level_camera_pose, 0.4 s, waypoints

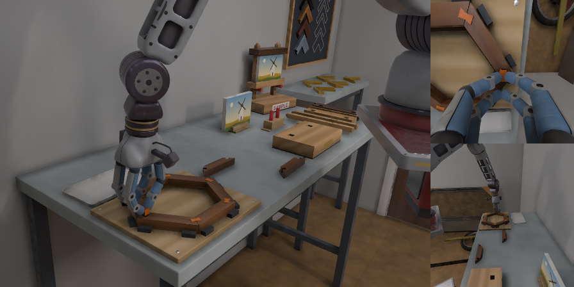R -133 377 671, -7 100 5, -61 0 -80, 3, tips 18 -7 146, 18 12 146, -18 4 146, -18 -7 146. Base. Camera 1252, 2 35 94, 100 -5 0
R467594418493600505439500420003t500500500i500500500m500500500r500500500 B500500500

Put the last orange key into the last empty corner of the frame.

R467595418493600505439500420000t500508497i500488495m500487494r500513493
